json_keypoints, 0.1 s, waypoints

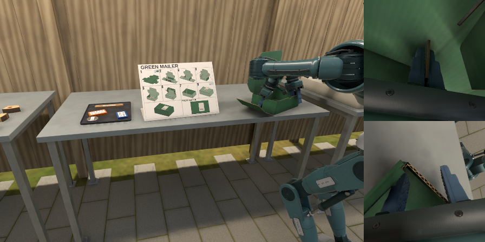R 409 -106 44, -37 -12 -92, -87 39 30, 48. L 502 100 20, 27 11 -96, -40 91 -1, 3. Base. Camera -339 1105 475, 79 -44 -42, -48 -87 1
{"right": {"points": [453.2, -92.5, 155.0, 438.4, -119.9, 34.2, 379.1, -93.0, 54.6]}, "left": {"points": [469.0, 86.3, 134.7, 497.4, 109.9, 20.0, 506.6, 89.2, 20.2]}, "base": [0.0, 0.0, 0.000]}

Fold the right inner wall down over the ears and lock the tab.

{"right": {"points": [457.8, -97.5, 152.3, 441.2, -126.7, 32.2, 382.9, -99.0, 52.6]}, "left": {"points": [468.0, 90.9, 115.6, 494.3, 114.5, 0.5, 502.6, 96.3, 0.4]}, "base": [0.0, 0.2, 0.000]}
